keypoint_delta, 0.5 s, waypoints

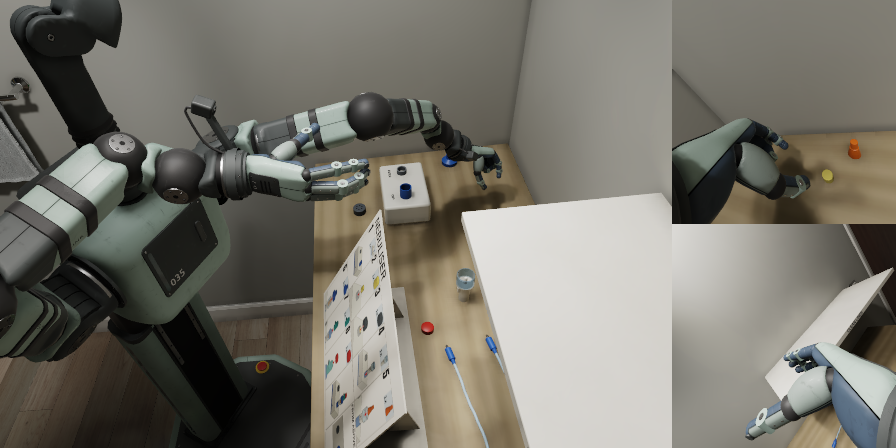R -45 376 514, 79 2 61, 61 11 -79, 81, tips 13 -10 103, 18 89 104, 3 90 105, -11 90 102. L 294 848 962, 30 90 -32, -78 3 -63, 28, tips 13 -11 104, 13 -67 105, 5 -37 63, -9 -34 56. Base. Camera 1755, -8 70 71, 99 12 0

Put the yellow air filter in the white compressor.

R500500500500500500500500500 L527547483473505504485508503t500500500i500500500m500500499r500500500 B500500500
